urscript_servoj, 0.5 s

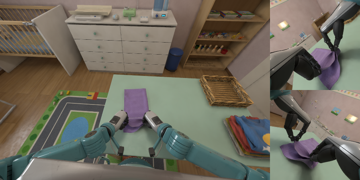R joints 16 36 -64 128 -13 -56 57, 345 -29 839, 22 26 -94, 86 40 31, 0, tips 15 41 126, 22 48 125, 5 48 126. L joints 9 38 -61 132 -22 -62 65, 339 70 838, 25 -22 -94, -92 23 -30, 0, tips 15 -30 123, 20 -43 123, 4 -44 124. Torso joints 326. Base. Camera 136 7 1375, 61 5 -79, 9 -100 0
servoj([0.2836, 0.6198, -1.1166, 2.2405, -0.2348, -0.9818, 0.9913]) # right
rq_move(255) # right
set_thumb([0.015, 0.041, 0.126]) # right
set_index([0.022, 0.048, 0.125]) # right
set_middle([0.005, 0.048, 0.126]) # right
servoj([0.1644, 0.6686, -1.0606, 2.3053, -0.3861, -1.0738, 1.1304]) # left
rq_move(255) # left
set_thumb([0.015, -0.030, 0.123]) # left
set_index([0.020, -0.043, 0.123]) # left
set_middle([0.004, -0.044, 0.124]) # left
set_torso([0.326])
set_base([0.000, 0.000, 0.0000])

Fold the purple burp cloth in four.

servoj([0.2678, 0.6228, -1.1183, 2.2343, -0.2535, -0.9682, 0.9982]) # right
set_thumb([0.016, 0.054, 0.121]) # right
set_index([0.021, 0.041, 0.122]) # right
set_middle([0.005, 0.044, 0.124]) # right
servoj([0.1525, 0.6712, -1.0605, 2.2922, -0.4010, -1.0558, 1.1403]) # left
set_thumb([0.016, -0.034, 0.122]) # left
set_index([0.020, -0.041, 0.123]) # left
